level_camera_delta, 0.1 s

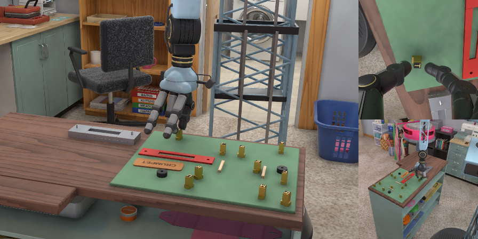R 11 504 1306, -3 100 -5, -48 -6 -88, 22, tips 0 -24 176, 30 123 158, 0 21 178, -30 122 159. Camera 1359, 1 35 94, 100 -3 0

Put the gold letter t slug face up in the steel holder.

R502509499500500500492t500503500i500502499m500497500r500503497
